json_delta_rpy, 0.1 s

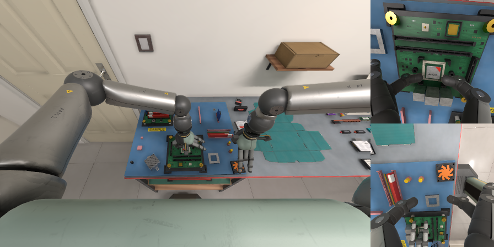R 373 -251 134, 0 -1 -100, -100 -5 0, 56, tips 0 -38 135, 23 101 131, 0 36 136, -23 102 129. L 423 -5 59, -2 -6 -100, -2 100 -6, 35, tips 0 27 129, 23 -100 131, 0 -25 131, -23 -98 133. Base. Head 0 54. Camera 128 -2 691, 58 0 -81, 0 -100 0

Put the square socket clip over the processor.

{"left": {"ring": {"ring_x": 0.0, "ring_y": -0.2, "ring_z": -1.0}}}
